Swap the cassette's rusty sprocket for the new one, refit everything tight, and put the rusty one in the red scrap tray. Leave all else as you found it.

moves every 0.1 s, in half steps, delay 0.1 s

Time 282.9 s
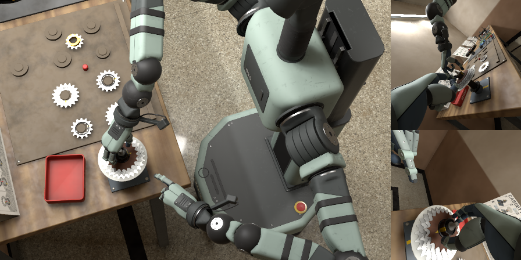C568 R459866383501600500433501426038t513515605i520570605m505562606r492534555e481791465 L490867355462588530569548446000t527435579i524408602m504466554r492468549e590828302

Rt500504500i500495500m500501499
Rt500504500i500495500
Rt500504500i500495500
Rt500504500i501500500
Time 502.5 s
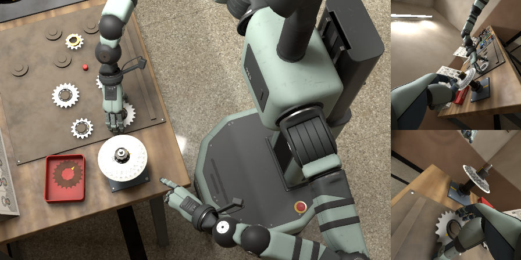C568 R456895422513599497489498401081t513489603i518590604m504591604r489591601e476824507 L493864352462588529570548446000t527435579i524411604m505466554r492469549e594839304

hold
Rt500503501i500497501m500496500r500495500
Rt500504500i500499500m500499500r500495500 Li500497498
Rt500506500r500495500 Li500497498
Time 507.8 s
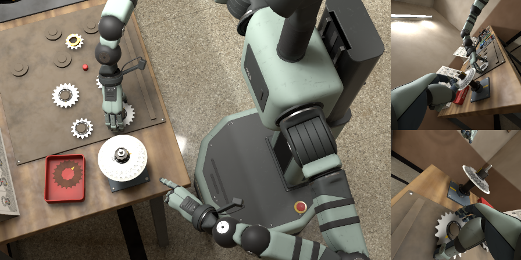C568 R456895421513599497489498401081t513493604i518586605m503587605r489585602e475824507 L493865352462588529570548446000t527435579i524411604m505466554r492469549e594839304

Ri500501500m500502500r500502500 Li501497498
Rt500495498i500505498m500506499r500506500 Li500496498
Rt500495498i500505498r500506499
Rr500505499
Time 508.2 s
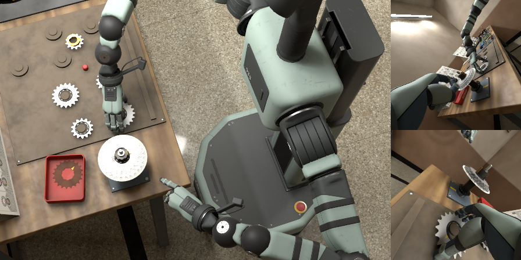C568 R456895421513599497489498401081t513491604i518588604m503589605r489587602e475824507 L493865352462588529570548446000t527435579i524411604m505466554r492469549e594839304

Rm500501500
Rm500499500
Rm500499500
Li501497498
Li501497498
Li501497498
Li500497498
R500498502496500501500 Li500497498
Li500497498
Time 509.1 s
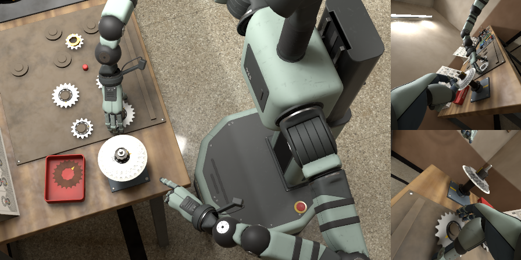C568 R456895421513599497489498401081t513487602i518592603m503592604r489592602e476824507 L493865352462588529570548446000t527435579i524411604m505466554r492469549e594839304

Li500497498
R502500500498500500500 Li501496498
hold
R500498502
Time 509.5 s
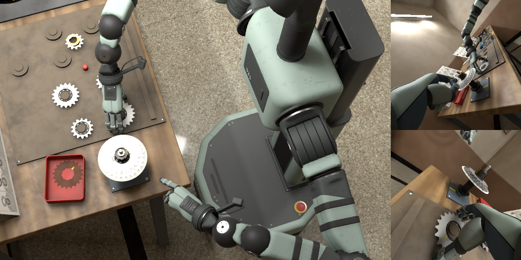C568 R456895421512599495489496401081t513487602i518592603m503592604r489592602e476825508 L493865352462588529570548446000t527435579i524411604m505466554r492469549e594839304

Li500497498
Rr500498500 Li500497498
R502500502t500504502i500496502m500497501r500495501 Li500497498
Rt500505502i500495502m500496501r500494501 Li500497498
Rm500496501 Li501497498
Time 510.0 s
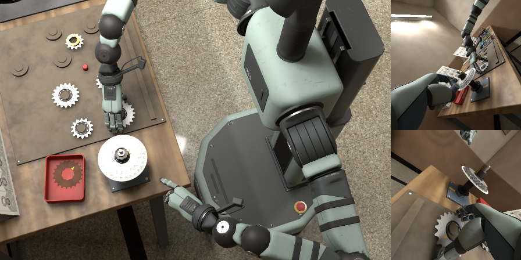C568 R456895421512599495489496401081t513489603i518589604m503590605r489588602e476825508 L493865352462588529570548446000t527435579i524411604m505466554r492469549e594839304

Rt500504501i500496501m500496500r500495500 Li501497498
Ri500497501m500494501r500496500 Li501496498
Ri500494500m500494500r500496500
Ri500494500m500499500r500499500
Rt500504501i499500500 Li500497498
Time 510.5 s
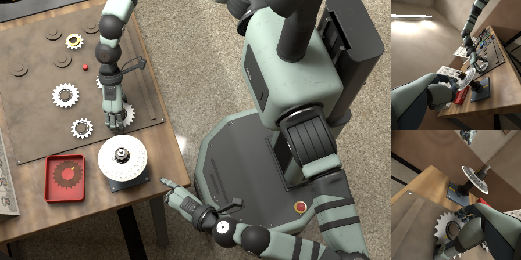C568 R456895421512599495489496401080t513492604i518584605m503585605r489583602e476825508 L493865352462588529570548446000t527435579i524411604m505466554r492469549e594839304

Rt500511502i499499501m500499500r500499500 Li500497498
Rt500517503i499495502m500496501 Li500497498
Rt500518503i500491502m500494501r501498500 Li500497498
Rt499516502r501497500 Li500497498
